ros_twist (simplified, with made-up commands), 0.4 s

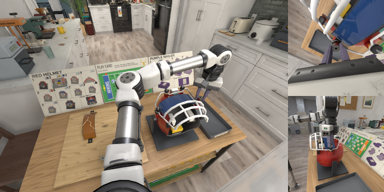R 529 -490 275, 0 0 -100, 75 66 0, 23. Base. Head -25 43. Camera 245 -35 703, 66 -31 -68, -43 -90 0

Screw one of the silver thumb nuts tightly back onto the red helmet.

twist: {linear: {x: 0.000, y: 0.000, z: 0.000}, angular: {x: 0.01, y: 0.00, z: -1.40}}
gripper: {position: 0.034}
cmd_vel: {linear: {x: 0.000, y: 0.000}, angular: {z: 0.000}}
head: {pan: 0.00, tilt: 0.00}
